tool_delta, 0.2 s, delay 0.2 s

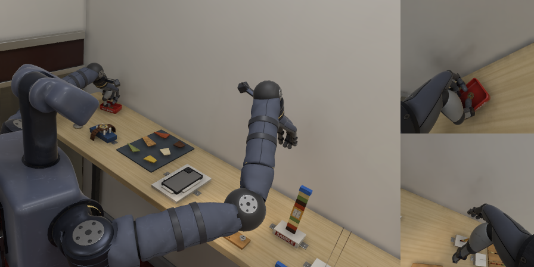R 309 570 989, 0 100 0, 77 0 63, 96, tips 15 -12 123, 21 106 124, 4 106 125, -13 107 122, -28 104 102. L -281 839 1615, 0 100 0, -43 0 -90, 10, tips 17 -29 107, 18 -64 108, 6 -44 68, -10 -42 60, -22 -41 55. Camera 855, 8 49 87, 99 -16 0

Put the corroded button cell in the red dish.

R500500500 L500500493500500500501t500500500i499500500m500500500r500500500l500500500
